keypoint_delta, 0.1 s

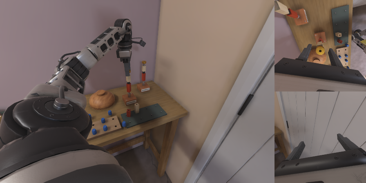R 460 85 -228, 56 18 81, 79 -43 -44, 110. L -49 261 593, 6 100 2, -3 2 -100, 58. Base. Head 55 33. Camera 465, 0 55 83, 100 0 0

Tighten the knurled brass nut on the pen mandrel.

R500500500 L505495503482498495492502494 B500500500
